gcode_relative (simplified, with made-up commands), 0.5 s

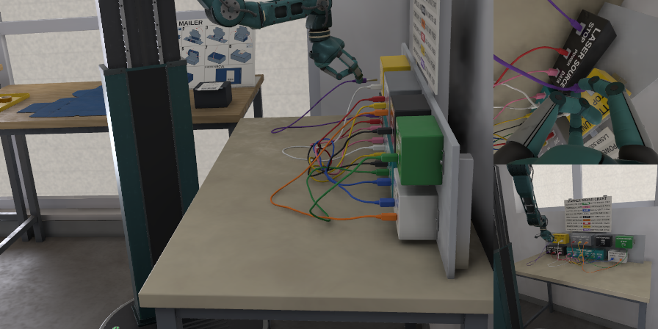R 118 554 165, 29 61 -74, 32 67 67, 21, tips 0 29 105, 12 7 150, -11 7 149. Base. Camera 1687 -303 554, -90 29 -33, 33 94 -7

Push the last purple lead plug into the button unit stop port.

G91 G1 X8.2 Y4.5 Z0.8 A0.0 B0.0 C0.5 S6.0
